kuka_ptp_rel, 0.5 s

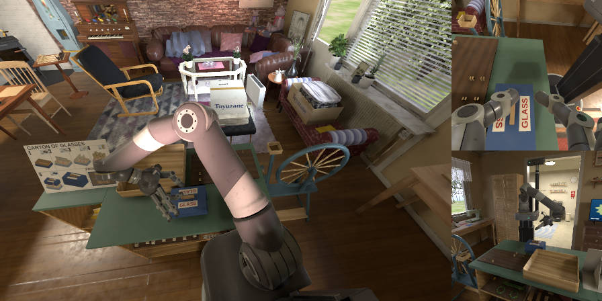R joints -13 56 50 93 -97 135 -139, 427 228 248, -19 -74 -64, -98 21 4, 24, tips 0 -25 176, 30 125 157, 0 23 178, -30 125 157. Torso joints 866. Base. Camera 32 133 915, 63 -20 -75, -29 -96 0

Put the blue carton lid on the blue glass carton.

END
